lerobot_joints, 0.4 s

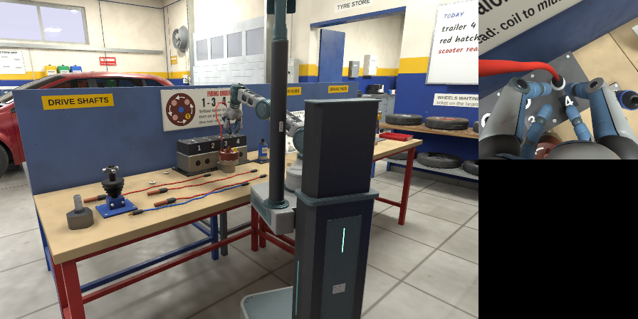R joints 35 -64 56 24 38 68 131, 784 113 216, 49 2 -87, -68 -62 -40, 44, tips 0 -29 157, 28 0 157, 0 34 159, -28 0 157. Torso joints 516. Base. Camera -951 535 500, 93 -25 -26, -26 -96 -1
{"j1.pos": 34.7, "j2.pos": -63.9, "j3.pos": 56.4, "j4.pos": 24.1, "j5.pos": 38.1, "j6.pos": 68.4, "j7.pos": 131.4, "grip.pos": 28, "thumb_x.pos": 0.0, "thumb_y.pos": -29.2, "thumb_z.pos": 156.8, "index_x.pos": 28.0, "index_y.pos": 0.0, "index_z.pos": 156.8, "middle_x.pos": 0.0, "middle_y.pos": 34.1, "middle_z.pos": 158.9, "ring_x.pos": -28.4, "ring_y.pos": 0.0, "ring_z.pos": 156.9, "t1.pos": 516.2, "forward.pos": 0.0, "left.pos": 0.0, "turn_left.pos": 0.0}

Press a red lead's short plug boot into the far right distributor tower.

{"j1.pos": 38.1, "j2.pos": -71.2, "j3.pos": 39.5, "j4.pos": 46.0, "j5.pos": 46.2, "j6.pos": 69.2, "j7.pos": 108.0, "grip.pos": 17, "thumb_x.pos": 0.0, "thumb_y.pos": -28.1, "thumb_z.pos": 157.0, "index_x.pos": 28.6, "index_y.pos": 0.0, "index_z.pos": 156.9, "middle_x.pos": 0.0, "middle_y.pos": 28.1, "middle_z.pos": 157.1, "ring_x.pos": -28.4, "ring_y.pos": 0.0, "ring_z.pos": 156.9, "t1.pos": 516.3, "forward.pos": 0.1, "left.pos": 0.0, "turn_left.pos": 0.0}
